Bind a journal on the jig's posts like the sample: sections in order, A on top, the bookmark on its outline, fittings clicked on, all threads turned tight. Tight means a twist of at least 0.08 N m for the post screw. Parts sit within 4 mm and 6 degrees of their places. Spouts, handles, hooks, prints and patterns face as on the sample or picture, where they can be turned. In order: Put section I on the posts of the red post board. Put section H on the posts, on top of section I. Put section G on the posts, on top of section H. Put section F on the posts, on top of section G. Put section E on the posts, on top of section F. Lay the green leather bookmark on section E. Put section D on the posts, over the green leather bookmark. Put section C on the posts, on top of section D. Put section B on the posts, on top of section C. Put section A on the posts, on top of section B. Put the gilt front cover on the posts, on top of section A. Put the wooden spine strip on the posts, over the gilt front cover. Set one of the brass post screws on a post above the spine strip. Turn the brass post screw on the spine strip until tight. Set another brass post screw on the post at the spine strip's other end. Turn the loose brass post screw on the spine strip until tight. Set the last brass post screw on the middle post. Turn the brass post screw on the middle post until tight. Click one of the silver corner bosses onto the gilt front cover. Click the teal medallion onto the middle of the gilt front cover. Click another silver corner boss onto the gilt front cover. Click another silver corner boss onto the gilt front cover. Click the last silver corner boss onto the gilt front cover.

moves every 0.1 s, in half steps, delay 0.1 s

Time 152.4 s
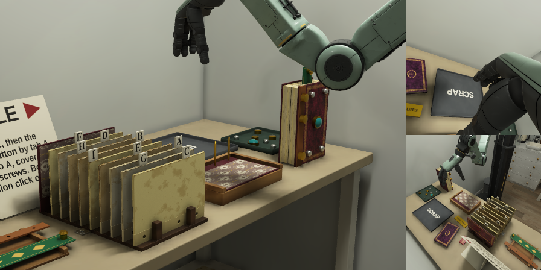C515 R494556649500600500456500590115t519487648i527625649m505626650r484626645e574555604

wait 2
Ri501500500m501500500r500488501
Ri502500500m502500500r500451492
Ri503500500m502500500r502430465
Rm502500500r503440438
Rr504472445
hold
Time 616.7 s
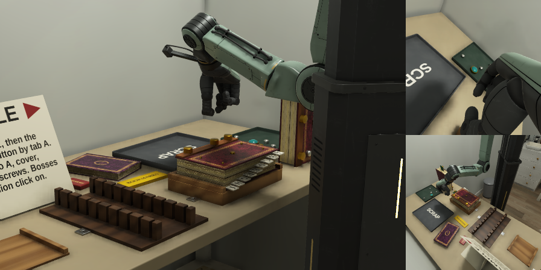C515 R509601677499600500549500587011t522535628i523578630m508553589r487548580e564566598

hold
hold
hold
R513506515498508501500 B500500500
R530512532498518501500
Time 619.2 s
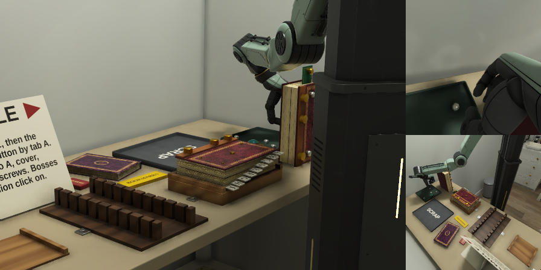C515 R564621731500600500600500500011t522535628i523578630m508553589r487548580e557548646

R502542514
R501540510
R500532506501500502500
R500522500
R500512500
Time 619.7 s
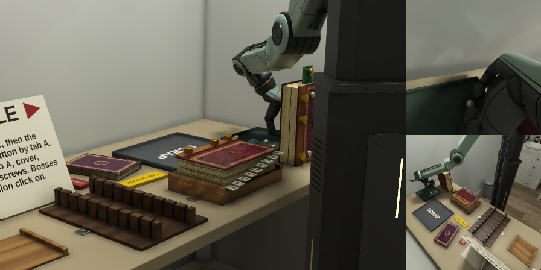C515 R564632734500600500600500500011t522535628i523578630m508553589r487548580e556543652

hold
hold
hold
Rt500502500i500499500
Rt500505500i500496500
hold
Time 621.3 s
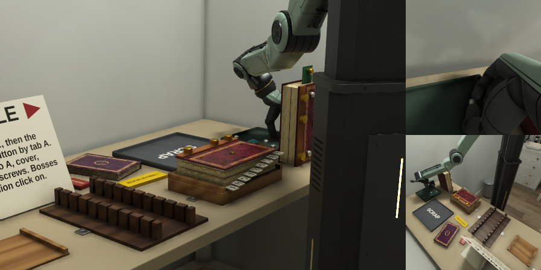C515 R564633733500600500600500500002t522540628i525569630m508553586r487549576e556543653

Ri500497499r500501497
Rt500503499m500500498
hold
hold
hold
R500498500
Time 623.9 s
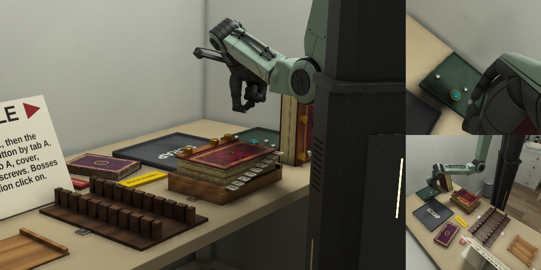C515 R531605707502600503560496580002t523540629i524569631m508554576r487551567e562564608

hold
R498496491500492500500
R493492482500480500500
R488488471498468501500
R486486462498460501500
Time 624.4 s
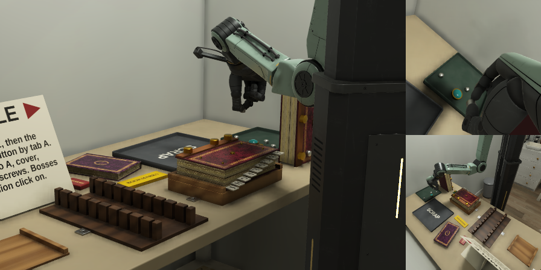C515 R530604704502600503551496586002t523540629i524569631m508554576r487551567e564565605

R485484458497454500500
R484482456497452500500
R484482456498452501500
R484482456498452501500
R484482456497452500500
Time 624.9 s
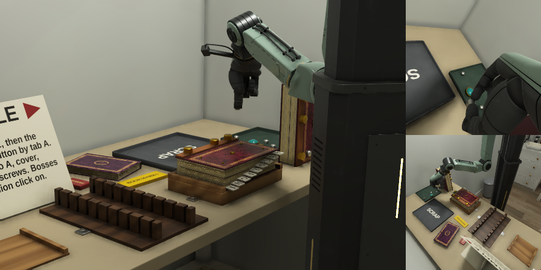C515 R525598691501600502504498600002t523540629i524569631m508554576r487551567e573566591

R484482456497452500500
R484484456497452500500
R484484456497452500500
R482482457496452501500
R482482457496452501500
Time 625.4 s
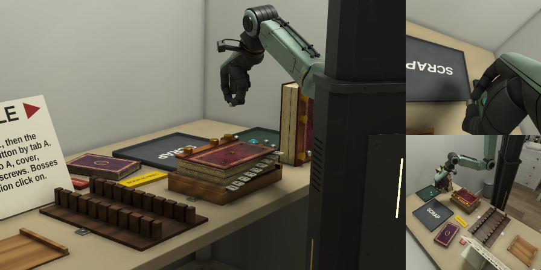C515 R521594680501600501463500593002t523540629i524569631m508554576r487551567e577566585

R484484456497452500500
R484484456497450500500
R484486456496450501500
R484490456496452501500
R482496455497452500500
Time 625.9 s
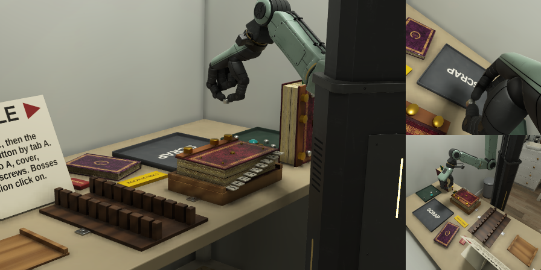C515 R516589668501600500425501566002t523540629i524569631m508554576r487551567e578566582

R481500453497452500500
R480506452497452500500
R478510453497452500500
R480516452496452501500
R479520450496452501500
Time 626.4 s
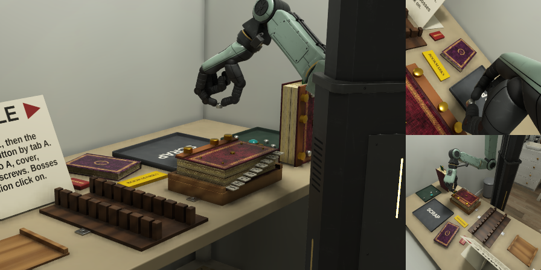C515 R510590655502600500403502525002t523540629i524569631m508554576r487551567e578566582

R479524450497452500500
R479528450498452501500
R477528448498452501500
R477528448498452501500
R479528450498452501500
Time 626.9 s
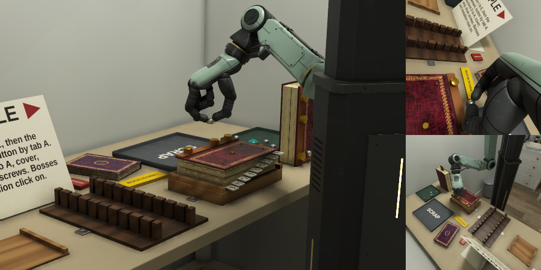C515 R504597640501600500402501479002t523540629i524569631m508554576r487551567e578566584

R479528450498452501500
R479528450498454501500
R480524454498458501500
R484518466497466500500
R491514477497476500500
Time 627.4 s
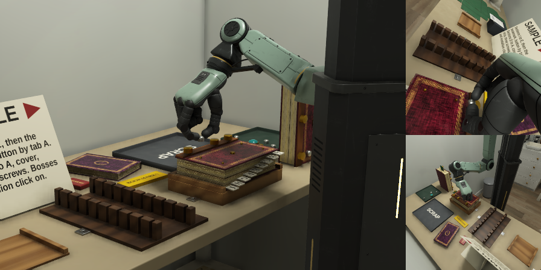C515 R498604627500600500421501438002t523540629i524569631m508554576r487551567e576566588

R495508488
R499502496500498500500
R500498500
hold
hold
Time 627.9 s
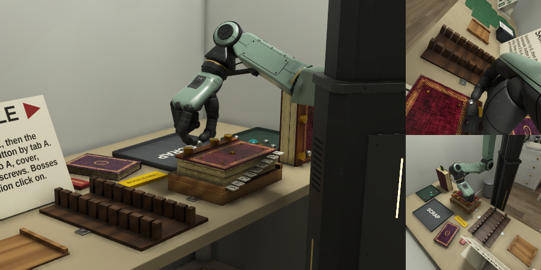C515 R498605625500600500425500434002t523540629i524569631m508554576r487551567e575566589

hold
R505510496
R506518492
R507522489
R507520489
R503516495
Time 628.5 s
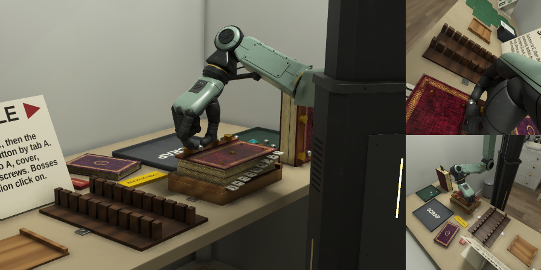C515 R499609623501600500425500434002t523540629i524569631m508554576r487551567e578566587

R502514499t500507497
R500514500
R500512500
hold
hold
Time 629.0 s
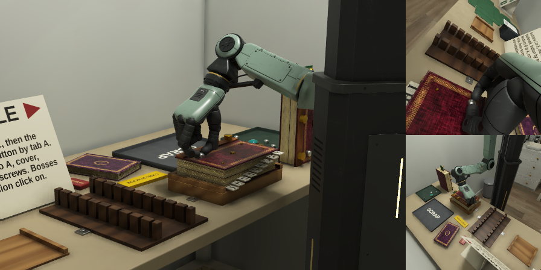C515 R499613623500600500425500434002t522540629i524569631m508554576r487551567e578566586

hold
R500506500t501510495i502490494r500500501
R500510500t501513494i502488493
R500514500
R500518500i503487493r500501500
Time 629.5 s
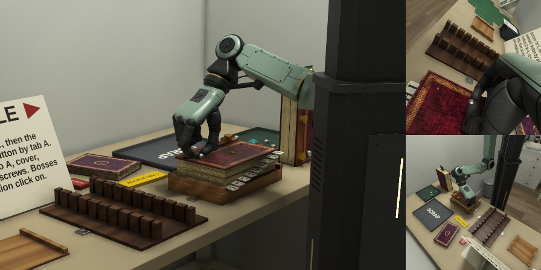C515 R499613623500600500425500434002t522540629i524569631m508554576r487551568e578566586

R500522500
R500526500
R502528499
R502530499i500488495
hold
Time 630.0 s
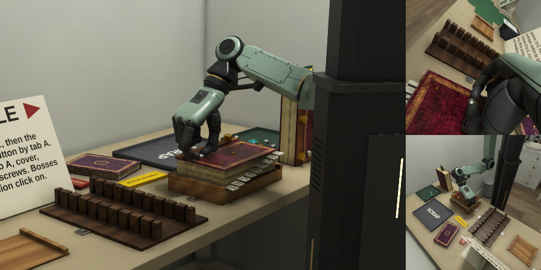C515 R499614623500600500424500435003t522540627i526569629m508554576r487552568e578566586

R503526500
R501520502
R501514502
R501508502t503511498i502490497
R501502502500500500500t502508499i501492498m500500501r500499501
